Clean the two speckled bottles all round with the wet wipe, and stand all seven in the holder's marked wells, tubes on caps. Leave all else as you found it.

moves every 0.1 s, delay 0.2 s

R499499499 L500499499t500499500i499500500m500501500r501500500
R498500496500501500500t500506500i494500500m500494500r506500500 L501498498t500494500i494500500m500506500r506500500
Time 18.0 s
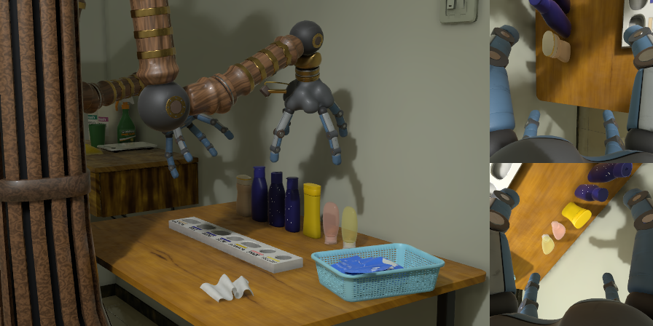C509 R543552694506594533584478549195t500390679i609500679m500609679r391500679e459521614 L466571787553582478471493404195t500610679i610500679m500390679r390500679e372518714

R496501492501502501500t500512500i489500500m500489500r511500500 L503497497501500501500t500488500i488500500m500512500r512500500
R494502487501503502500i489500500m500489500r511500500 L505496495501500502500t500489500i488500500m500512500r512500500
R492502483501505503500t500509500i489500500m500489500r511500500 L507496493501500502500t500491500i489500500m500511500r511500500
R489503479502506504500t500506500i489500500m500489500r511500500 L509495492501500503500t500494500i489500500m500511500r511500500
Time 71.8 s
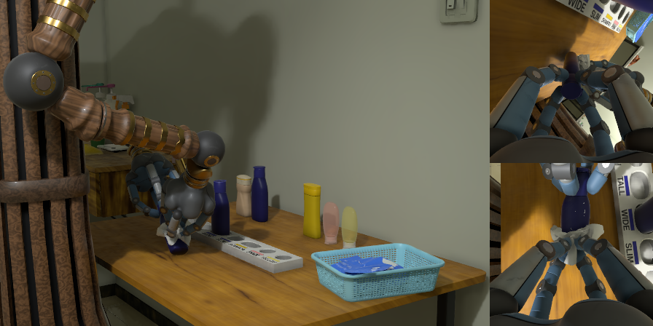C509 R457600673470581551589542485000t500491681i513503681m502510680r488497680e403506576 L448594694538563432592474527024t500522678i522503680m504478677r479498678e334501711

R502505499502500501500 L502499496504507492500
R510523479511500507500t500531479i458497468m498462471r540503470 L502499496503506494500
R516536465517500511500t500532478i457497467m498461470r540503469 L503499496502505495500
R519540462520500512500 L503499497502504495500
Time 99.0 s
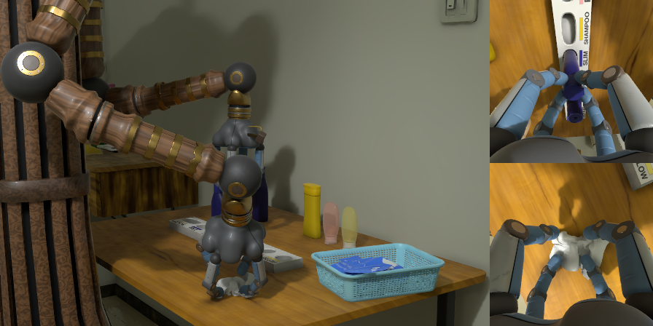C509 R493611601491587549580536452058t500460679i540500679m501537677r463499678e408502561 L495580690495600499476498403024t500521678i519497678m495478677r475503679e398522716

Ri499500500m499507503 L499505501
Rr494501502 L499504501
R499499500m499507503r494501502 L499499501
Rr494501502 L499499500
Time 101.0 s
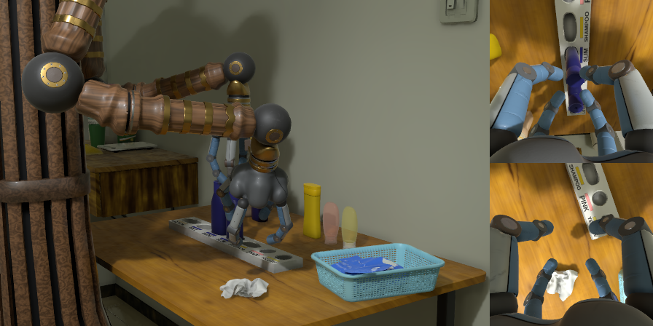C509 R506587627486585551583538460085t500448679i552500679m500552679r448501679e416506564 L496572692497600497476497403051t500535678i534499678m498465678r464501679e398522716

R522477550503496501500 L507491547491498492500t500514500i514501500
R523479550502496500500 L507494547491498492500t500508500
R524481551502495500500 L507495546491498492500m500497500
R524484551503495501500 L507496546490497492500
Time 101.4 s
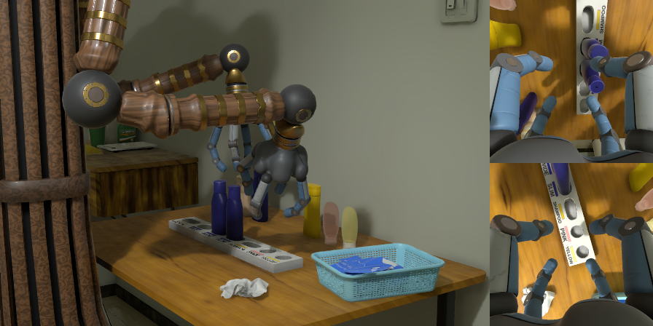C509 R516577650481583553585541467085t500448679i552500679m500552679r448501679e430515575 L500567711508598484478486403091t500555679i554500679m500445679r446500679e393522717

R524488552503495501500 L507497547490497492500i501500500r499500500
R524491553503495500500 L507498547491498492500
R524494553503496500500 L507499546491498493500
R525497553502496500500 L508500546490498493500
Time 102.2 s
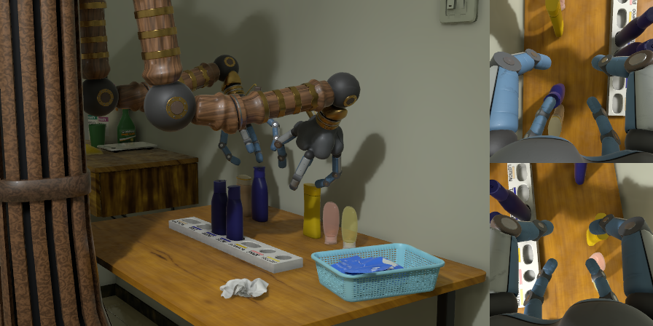C509 R539571697470577556587546484085t500448679i552500679m500552679r448501679e462521615 L508565751531584456478461410094t500557679i557500679m500443679r443500679e401522721

R513500528501498499500e518491530 L503501521496498496500
R507500515501499499500 L501500511498499498500
R502499505
L499499499500500500500
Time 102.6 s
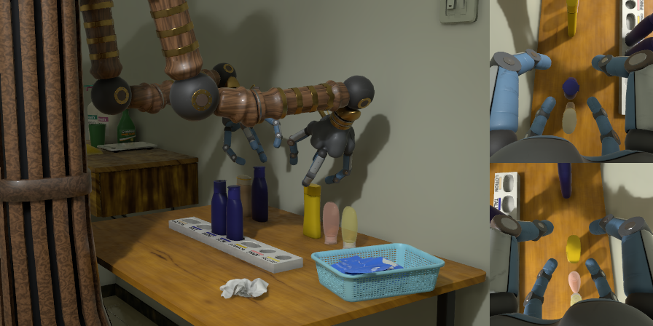C509 R546571713466575556588547490085t500448679i552500679m500552679r448501679e473517631 L511566763538578450477455414094t500557679i557500679m500443679r443500679e409521725

L499499498
hold
hold
hold
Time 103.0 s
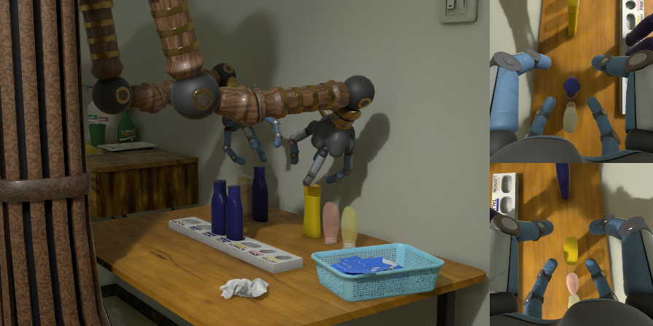C509 R546571713467576557588546489085t500448679i552500679m500552679r448501679e474516633 L510566763538577449477455414094t500557679i557500679m500443679r443500679e410521726

R499500498
hold
hold
Ri499500500m500499500r501499500 L499500499i499500500
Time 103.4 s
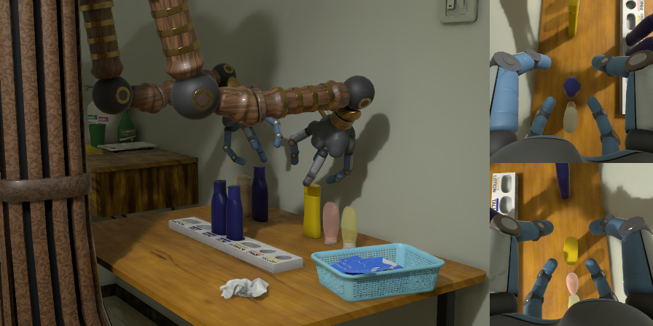C509 R546572713467576557588546489085t500448679i552500679m500552679r448501679e474516633 L511566763538577449477455414094t500557679i557500679m500443679r443500679e410521726

R499504499t500505500i494500500m500494500r506499500 L499506499t500495500i495500500m500504500r505500500
R499509499 L500512499
R499514499i494500500m500494500r506500500 L500520499500501500500i495500500m500504500r505500500
R500519499t500504501i494500500m500494500r506500500 L499527499t500496500i495500500m500504500r505500500
R500523499t500504501i494500500m500494500r506500500 L499531499t500496500i495500500m500504500r505500500
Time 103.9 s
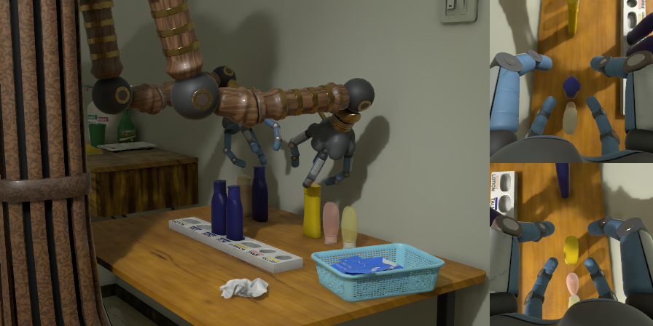C509 R546574713467576557588546489077t500452679i548500679m500548679r452500679e474517632 L511569763538577449477455414088t500553679i553500679m500446679r446500679e409521726

R499525499t500505500i494500500m500494500r506500500 L499532499t500496500i495500500m500504500r505500500
R499524499t500506500i494500500m500494500r506500500 L499531499t500496500i495500500m500504500r505500500
R499521499t500506500i494500500m500494500r506500500 L499529500t500496500i495500500m500504500r505500500
R499515499t500506500i494500500m500494500r506500500 L500522500t500496500i495500500m500504500r505500500
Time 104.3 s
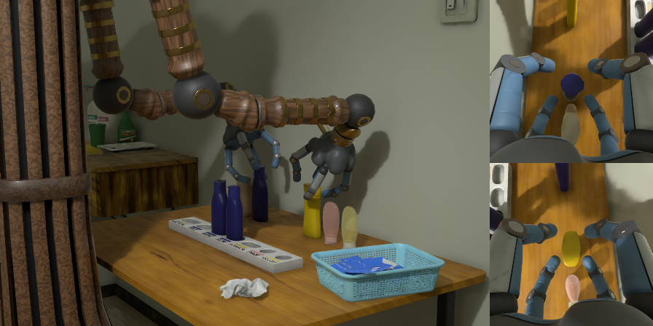C509 R546584713467575557588547490066t500456679i541500679m500542679r458500679e475516633 L511582763537577448476454414079t500549679i548500679m500450679r452500679e410521726

R500510499t500506500i494500500m500494500r506500500 L500515499t500496500i495500500m500504500r505500500
Rt500506500i494500500m500494500r506500500 L499507499t500496500i495500500m500504500r505500500
R499500499t500506500i494500500m500494500r506500500 Lt500496500i495500500m500504500r505500500
Rt500506500i494500500m500494500r506500500 Lt500496500i495500500m500504500r505500500
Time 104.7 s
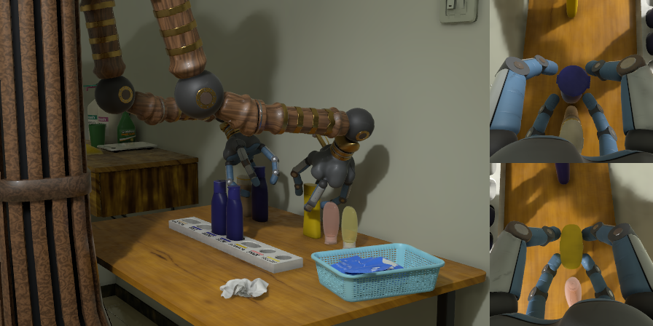C509 R546591713467575557588547489052t500464679i535500679m500535679r465500679e476516633 L511593763537577449476455414070t500544679i542500679m500455678r457500679e411520727

Rt500506499i499500499m500498499r502500499 Lt500496500i495500500m500504500r505500500
Rt500504498i494500497m500493497r506501497 Lt500496500i495500500m500504500r505500500
Rt500507496i488499494m499488494r512501494 Lt500496500i495500500m500504500r505500500
Rt500509495i483499492m499483492r516501492 Lt500496500i495500500m500504500r505500500
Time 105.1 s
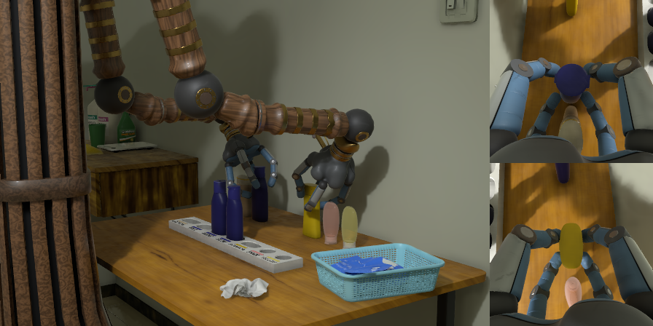C509 R546592713467576557588546489042t500469680i531500680m501531680r469499680e476516633 L510593763538577449476455414060t500539679i537500679m500459678r463500679e411521726

Rr515501493 Lt500496500i495500500m500504500r501500500
Rm498486494r514502494 Lt500501500i500500499m500504500
Ri486497494m497487494r513504494 Lt500498499i495500498m500503499r505500498
Ri486496494 Lt500495498i490500496m500508497r511500496
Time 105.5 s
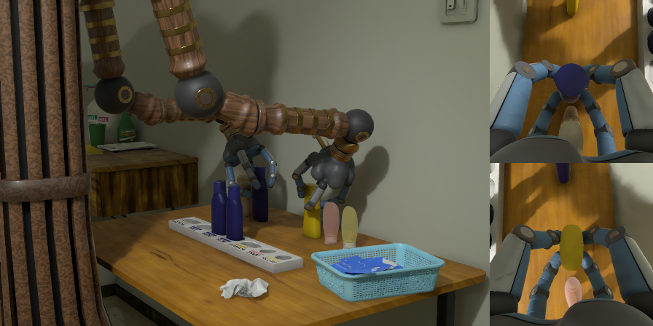C509 R546592713467576557588546489037t500471678i528502678m502528678r472498678e476516633 L510593763538577449476455414052t500535679i533500680m500463679r466500679e411521726

Lt500490496i484500493m500512494r516500493
Lt500490496i484500493m500513494r516499493
R500498500i486495494m496488494r513505494 L500497499i485501493
R499490499 L499487499m499512495
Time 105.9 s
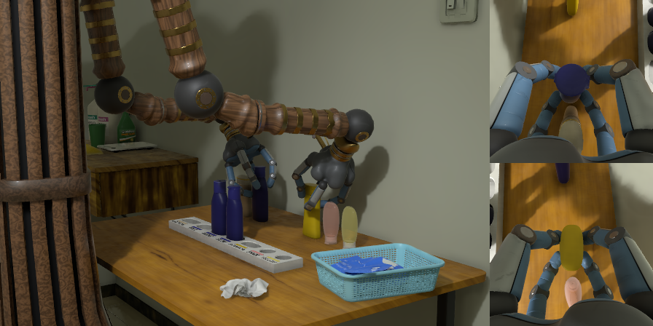C509 R546592713467576557588546489037t500471678i528502678m502528678r472498678e476516633 L510593763537577449476455414050t500534678i532500679m500465678r468501679e411521726

R497481497i486494494 L497476496r513498494
R488476489 L485471484
R477477478500499500500 L472471470500501500500
R466486468501498500500i486493493m495488494r513506494 L462476460500502500500
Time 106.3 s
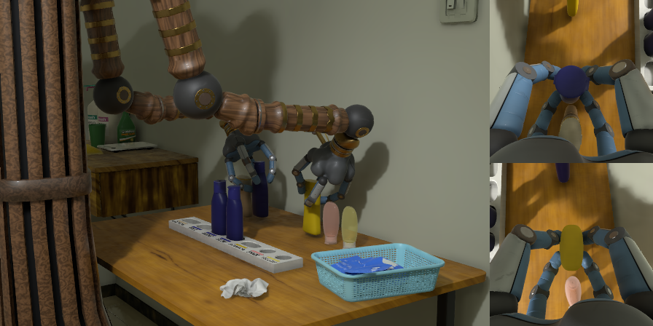C509 R546588713467576557588546489037t500471678i528502678m502528678r472498678e474516632 L510588763538577449476455414048t500533678i531499678m501465678r469501678e409521726

R460495463501498501500 L458481455i485503494m498512495
R458500460500498501500 L457484454499502499500
R459500461500498501500 L457485454499502499500e445491482
R460500462501497501500t500509496i487492493m494488494r513507494 L457486454499502500500r513497495e445487483
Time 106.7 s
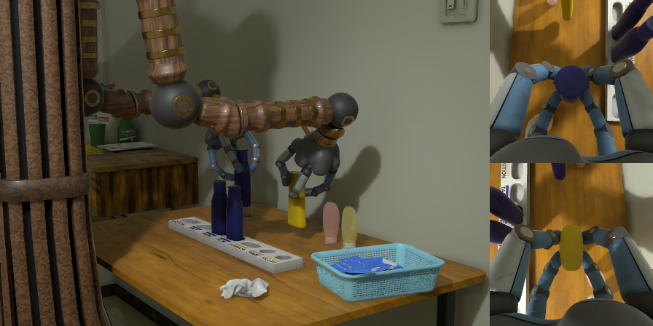C509 R533581701467576556588546491037t500471678i528502678m502528678r472498678e462521616 L495578747537578450475456414048t500533678i531499678m501465678r469501678e388521717

R460500462 L459491457499502500500
R464501466500498501500 L471512469499502500500
R469502471500498501500e481494465 L485532483
R480506481m493488494r513507494 L494535494i486504493r513496494
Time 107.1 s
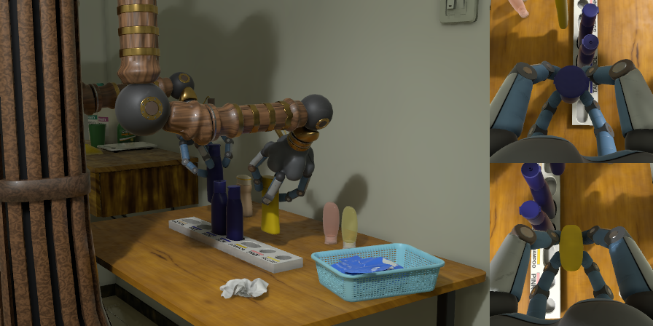C509 R515581684465576555589545493037t500471678i528501678m502528678r472499678e448521595 L477572727536578449473456414048t500533678i531499679m501465678r469501678e363515708

R489509490 L498525500
R495506496 L500512501
Ri486491494m492488494r513508494
hold
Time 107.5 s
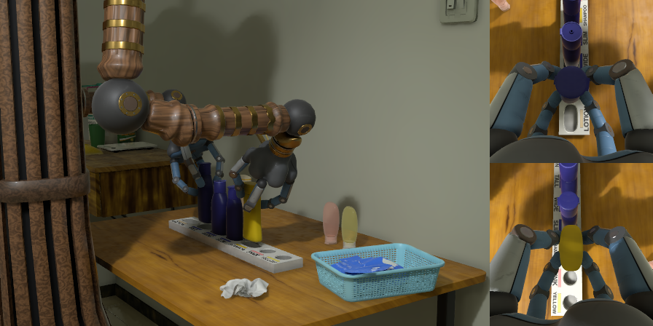C509 R505584675464576555589546495037t500471678i528501678m502528678r472499678e442519583 L472585723535578448472455415048t500533678i531499678m501465678r469501678e360514706

hold
hold
Li486505494m497513495r513495494
L499499500
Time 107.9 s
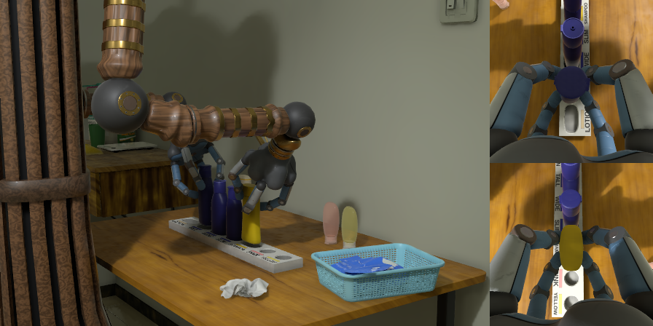C509 R505584674464576554588546495037t500471678i528501678m502528678r472499678e442519583 L473586723535578448472455415048t500533678i531499678m501465678r469501678e360514706

hold
hold
R498500499m491488494r513509494 L498500499500498500500
R498502500 L498501499500493500500
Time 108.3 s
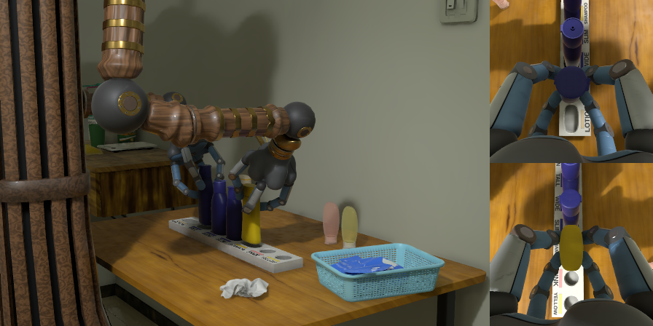C509 R505584675464576554588546495037t500471678i528501678m502528678r472499678e442519583 L473586723535578448472456415048t500533678i531500678m501465678r469500678e360514706

R499503501499500499500 L498502499500490500500
R499503501 L498503499501489500500
R498503500 L499503499501491499500
R498504500500500499500 L499504499
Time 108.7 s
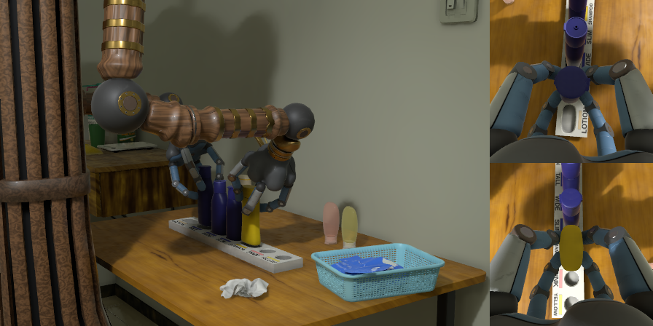C509 R505585675464576554589546494037t500471678i528501678m502528678r472499678e442519583 L472587723539578451480455413048t500533678i531500678m501465678r469500678e357513704

R499505500 L499505500i486505494m496513495
R500505499 L499505500500500500500
R500505499 L499504500
R499504500 L499504500
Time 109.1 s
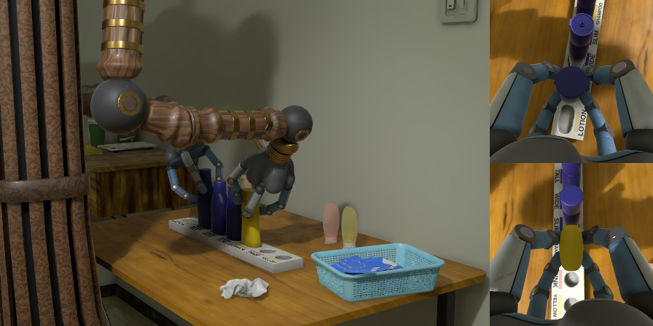C509 R504588675465577554589545494037t500471678i528501678m502528678r471499678e442519583 L472589723544578455486456411048t500533678i531500678m501465678r469500678e355512701

R499504500 L499505499
R499505499 L499505499
R499505499 L499505500
R499499500 L499499500
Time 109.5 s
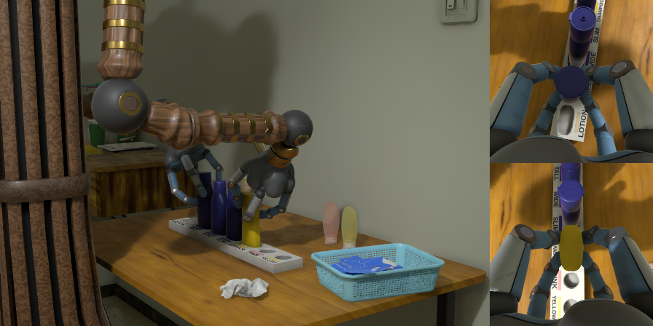C509 R504590675465577554589545494037t500471678i528501678m502528678r471499678e442519584 L472591723543578455487456411048t500533678i531500679m501465678r469501678e356512701

Li485505494m495512495r512494495
hold
R499499499
hold
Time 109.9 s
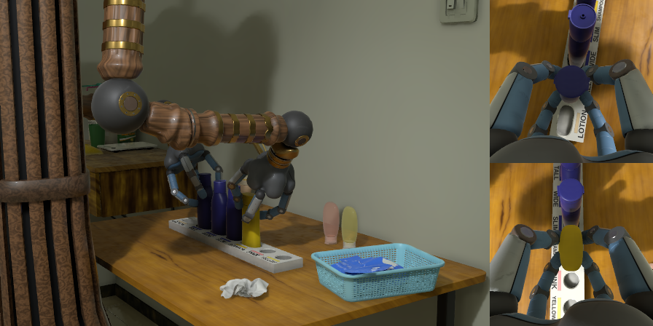C509 R504590675465577554589545494037t500471678i528501678m502528678r472499678e442519584 L472592723543578455487456411048t500533678i531500679m501465678r469501678e356512701

hold
hold
L500500499
L501502499
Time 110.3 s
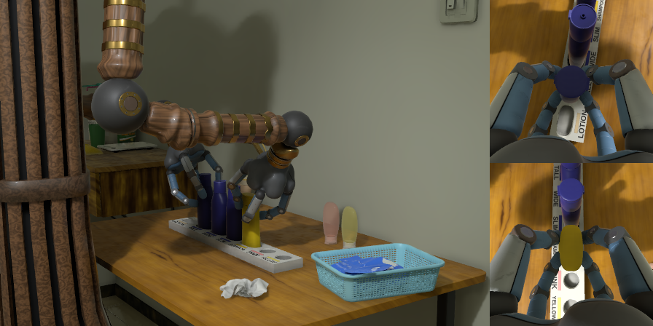C509 R504590675465577554589545494037t500471678i528501678m502528678r472499678e442519584 L472592723543578455487456411048t500533678i531500679m501465678r469500678e356512701

L500502499
hold
hold
L499499500
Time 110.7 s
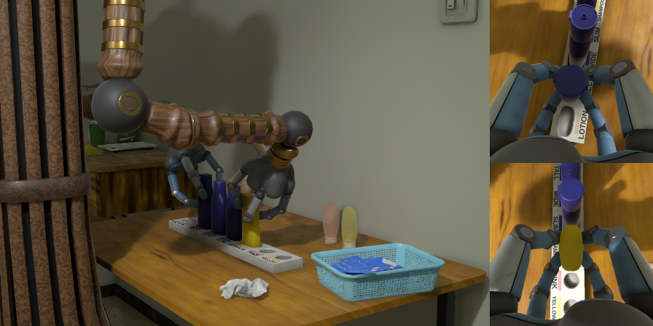C509 R504590675465577554589545494037t500471678i528501678m502528678r472499678e442519584 L473592723543578455487456411048t500533678i531500679m501465678r469501678e356512701

Li485506493m494512495
hold
hold
L499499500
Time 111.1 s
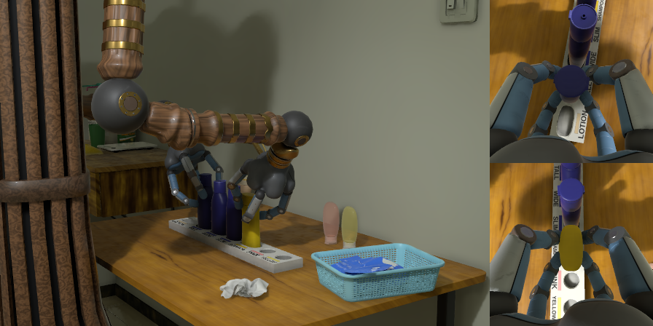C509 R504590675465577554589545494037t500471678i528501678m502528678r472499678e442519584 L473592723543578455487456411048t500533678i531500679m501465678r469501678e356512701

hold
hold
hold
hold
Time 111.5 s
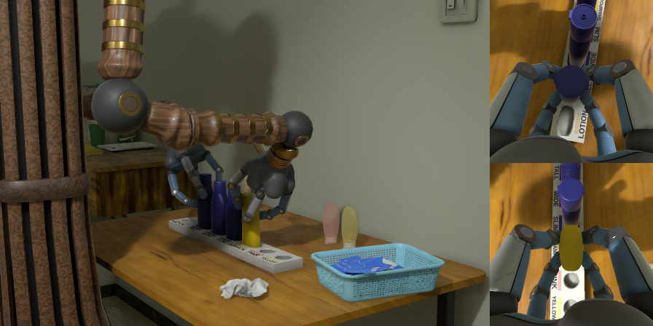C509 R504590675465577554589545494037t500471678i528501678m502528678r472499678e442519584 L473592723543578455487456411048t500533678i531500679m500465678r469501678e356512701

Rt501505498i492496497m496493498r507504497 L499500499t500495498i492504496m497507497r507496497
Rt500501500i499500500m500499500r501500500 L500502499t500499500i499500500m500501500r501500500
Rt500499500i501500500m500501500r499500500 Lt500501500i501500500m500499500r499500500
Rt500498500i501499500m499501500r498500500 Lt500502500i501500500m499498500r498500500
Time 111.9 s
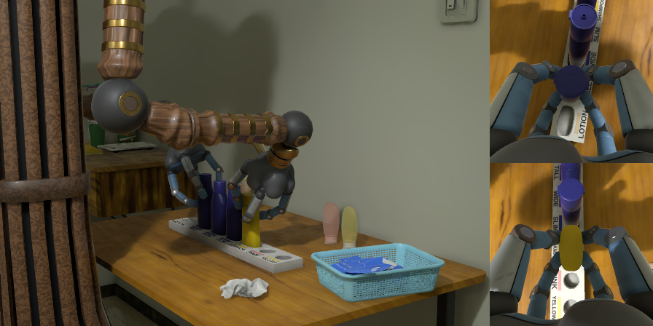C509 R504590675465577554589545494038t500471678i528501678m502528678r471499678e442519584 L473592723543578455487456411048t500533678i531500679m501465678r469501678e356512701

Rt500498499i502499499m499502499r498501499 L499502499t500502500i502500500m499498500r497499500
Rt500497500i503499500m499503500r497501500 Lt500502500m499497500r497499500
Rt500491500i510499500m498509500r491502500 Lt500508500i511501499m499491500r489499500
Rt500487500i514499500m498515500r485502500 Lt500514500i516500499m499484500r485499500
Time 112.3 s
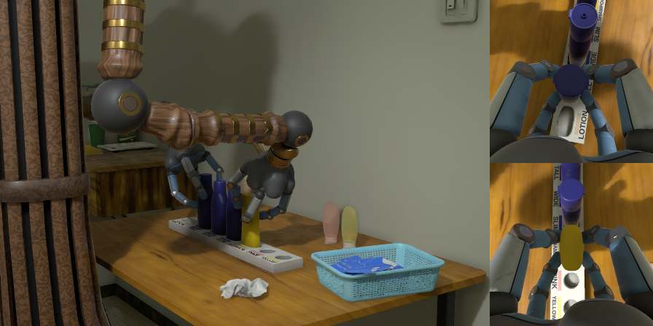C509 R504590675465577554589545494042t500468679i530502679m502530678r469498678e442519584 L473592723543578455487456411053t500536678i534500679m501463678r467502678e356512701

Rt500485500i517499500m499517500r483501500 Lt500515500i518500499m499484500r483499500
Li512500500m500491500
Rr493500501
hold
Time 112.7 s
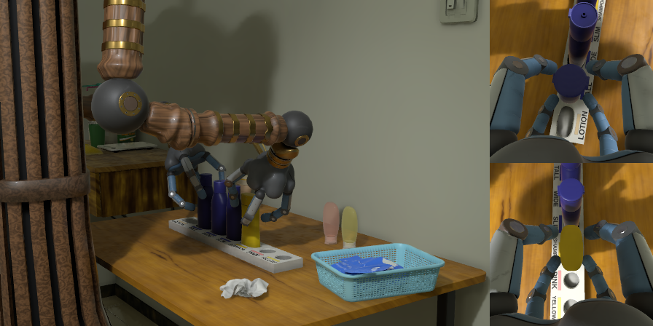C509 R504590675465577554589545494067t500456678i542501678m501543678r457500678e442519584 L473593723543578455487456411078t500548679i547500679m500450678r454500679e356512701

hold
Rm499500500
R499495500 L500494500
R499484499 L500483500
R500470499 L500470501
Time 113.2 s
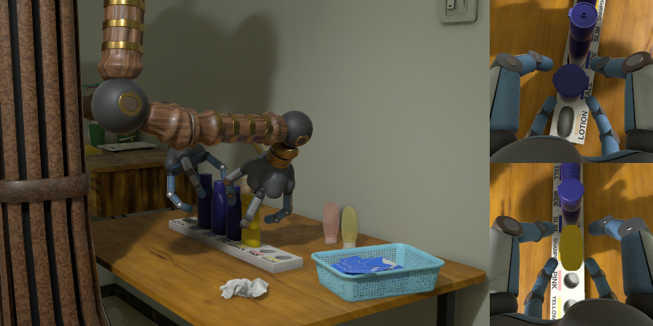C509 R504590675465577554589545494079t500451679i550500679m500550678r450500679e442519584 L473593723543578455487456411086t500553679i553500679m500447678r447500679e356512701

R501455500 L501456505
R511453505 L507456517500502500500
R532466513499499500500 L516473538500504500500
R548483520499498500500 L524490552499506501500
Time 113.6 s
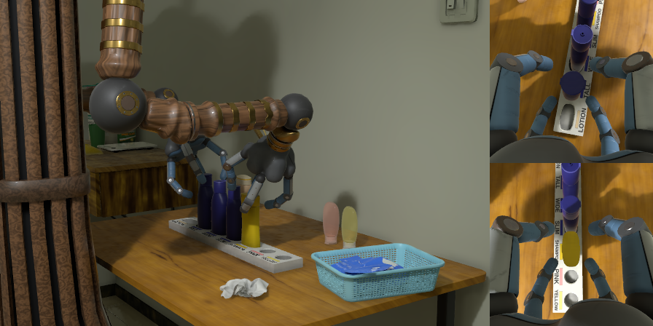C509 R505577675465577554589545494079t500451679i550500679m500550678r450500679e441518583 L473580724544578455487456411086t500553679i553500679m500447678r447500679e355511701

R554495524499497500500 L527499556499506501500
R554503523498497500500 L526501555500506500500
R552508521498498499500 L524502554500506500500
R550511520498498498500e540491559 L523502552500505500500
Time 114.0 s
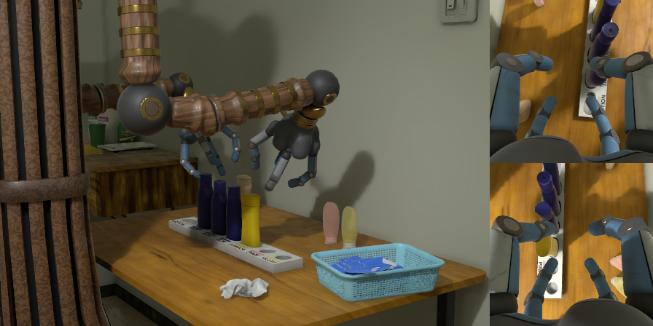C509 R523568682464577552590544496079t500451679i550500679m500550678r450500679e454522602 L482573743540578452480456412086t500553679i553500679m500447678r447500679e374519711

R550515519498498498500 L523503552501505500500
R547518520498498498500 L522504550501505501500
R538516515498499498500 L518503540501504501500
R526512510498499498500 L513502528501503501500
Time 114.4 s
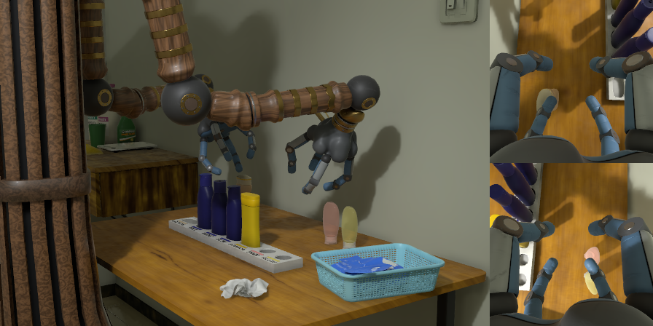C509 R545574691462578549590544499079t500451679i550500679m500550678r450500679e472518628 L493574767536577448472455415086t500553679i553500679m500447678r447500679e401522723

R512506504 L505500514
hold
L498499498501500500500
R499499499
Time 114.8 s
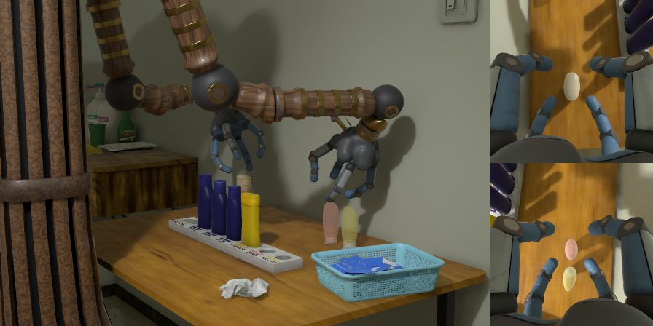C509 R558579696462579547590544500079t500451679i550500679m500550678r450500679e484512638 L499576781533577446469455417086t500553679i553500679m500447678r447500679e417519732

R501501499t500502500i498500500m500498500r503500500 Lt500498500i498500500m500501500r502500500
R501505500t500504500i495500500m500496500r505500500 L501504499t500496500i496500500m500504500r504500500
R499511500t500504500r505500500 L501509499t500496500
R499518499t500504500i495500500m500496500r505500500 L499514499t500496500i496500500r504500500
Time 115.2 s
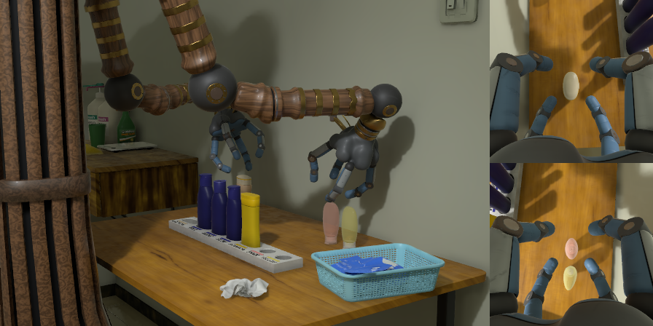C509 R558579696463580547590543499079t500451679i550500679m500549678r450500679e483513638 L498575780533578446468455416086t500552679i553500679m500447678r447500679e417519732

R499524499t500504500i495500500m500496500r505500500 L499518499t500496500i496500500m500504500r504500500
R499527499t500504500i495500500m500496500r505500500 L499522499t500496500i496500500r504500500
R499529499t500504500i495500500m500496500r505500500 L499525499t500496500i496500500m500503500r504500500
R499529499t500504500i495500500m500496500r505500500 L499524499t500496500i496500500m500503500r504500500
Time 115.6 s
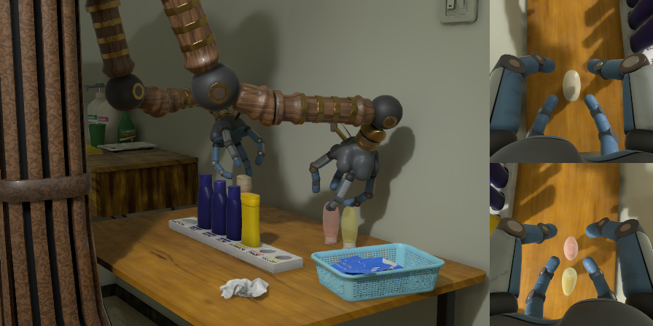C509 R558587696462580547590543499069t500456679i544500679m500545678r456500679e485512638 L499582780533577446468455416077t500547678i548500679m500451678r452500679e417519732

R499526499t500504500i495500500m500496500r505500500 L500520499t500496500i496500500m500503500r504500500
R500519499t500504500i495500500m500496500r505500499 L499515499501500500500t500496500i496500500m500503500r504500500
R499512498t500504500i495500500m500496500r506500499 L499510499t500496500i496500500m500503500r504500500
R499506498t500504500i495500500m500496500r505500500 L499504499t500496500i496500500m500503500r504500500
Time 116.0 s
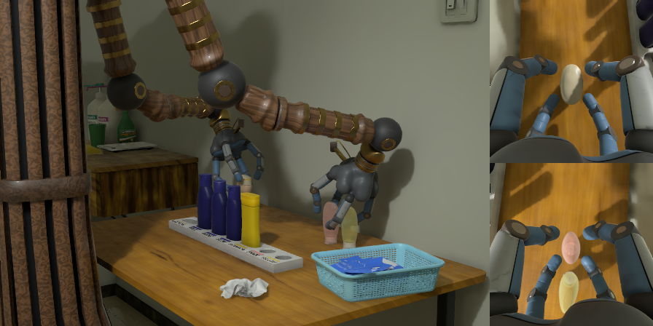C509 R558600696462580547590543499059t500461678i538500679m500540678r462500679e488511639 L499593780533577446468455417068t500542678i543500679m500455678r457500679e418519733

Rt500504500i495500500m500496500r504500500 Lt500496500i496500500m500503500r504500500
Rt500504500i495500500m500496500r504500500 Lt500496500i496500500m500503500r504500500
Rt500504500i495500500m500496500r505500500 Lt500496500i496500500m500503500r504500500
Rt500504500i495500500m500496500 Lt500496500i496500500m500503500r504500500
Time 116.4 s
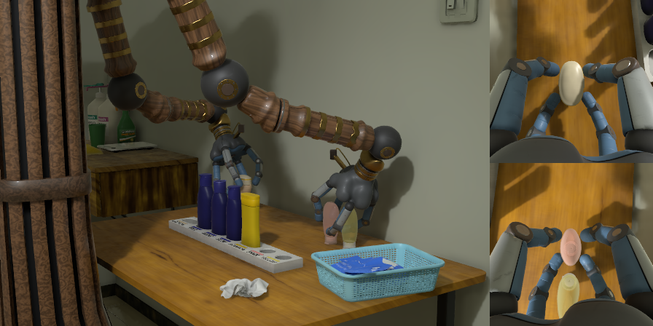C509 R558604696463580547590543499050t500466678i533500679m500536678r468500679e490510639 L499596780533578446468455416060t500537678i539500679m500458678r461500679e418519733

Rt500504500i498500500m500496500r499500500 Lt500496500i496500500m500503500r504500500
Rt500499500i500500499m500496500 Lt500499500i496500500m500503500r504500500
Rm500496501r499500500 Lt500501500i501500500m500503501r504500500
Rm500496501 Li501500500m500503501r504500500
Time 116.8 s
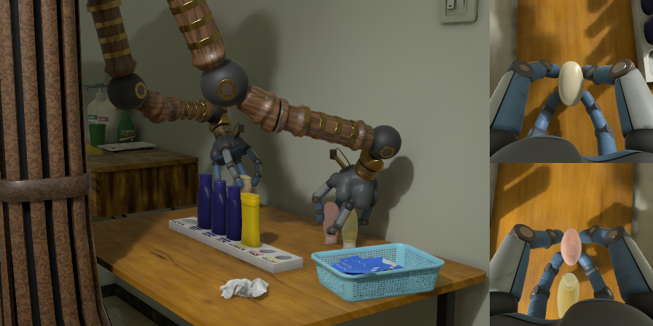C509 R558604696463580547590543499042t500470679i529501680m500531678r470500679e489510639 L499595780533578446468455416052t500533679i535500679m500461678r466500679e418519733

Rt500501500i498499500m500499500r501500500 Lm500504501r505500500
Rt500505498i494499498m500496497r506500497 Lm500505500r505500500
Rt500509497i489500496m500492495r510500495 Lm500506500r499500500
Rt500509496i488500494m500490494r512500494 Lt500499500i498500499m500503499r502500499
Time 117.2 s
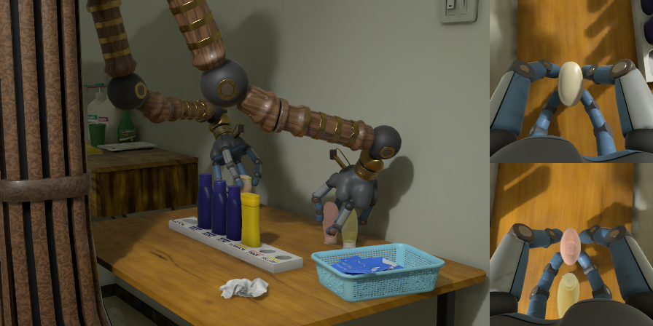C509 R558604696463580547590543499040t500468679i530500679m500528680r469500679e489510639 L499595780533578446468455416050t500534679i536500679m500465679r469500679e418519733

R499497499i489500495r510500496 L500497499t500496499i493500498m500506497r507500497
R499488499i490499495 L499487499t500493497i489500496m500510495r512500495
R499477499i491499496m500492496 L496477496t500492496i488501495m499511494r513500494
R499462499 L484476483t500493497m499510496r511499495
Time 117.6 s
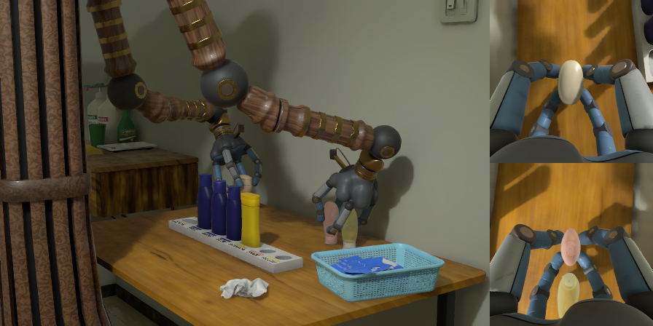C509 R558604696463580547590543499035t500471678i527501678m500526677r471500678e489510639 L499595780533578446468455416046t500534679i535500679m501468679r470500679e418519733

R497451498 L470481468500499500500
R486456488501501501500 L460489458
R472469477501501501500 L456495454499499499500m498509496
R461487467501501501500 L455499452499498499500i490503496r510498496
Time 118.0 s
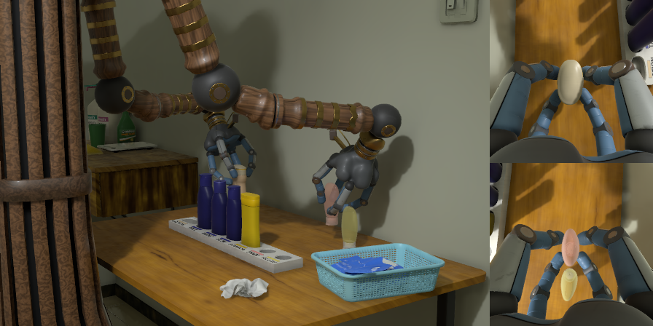C509 R558589696463580547591542499034t500472677i526500677m499526677r472501677e484513637 L492586773533578447469456416043t500532678i533499678m501469678r473501678e407521726

R456501462501502501500 L456499452
R454507460501502501500 L460500457
R455508461501502501500 L465501463498499500500
R455508462501502501500i492501497m500493498 L475505473
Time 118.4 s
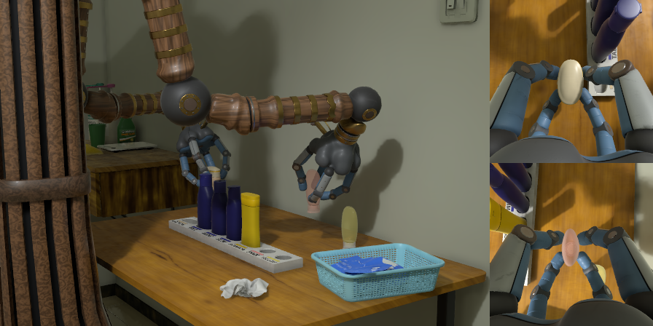C509 R542581683465581548591542496034t500472677i525500677m499526677r473501677e467520620 L473585753534579448471457415043t500532678i533499678m501469678r472501678e379520713

R456508462501502501500e464497442 L484509484m497509496r510497495
R463516468501502501500e472494452 L492507493
R472526476
R484528487 L500500500
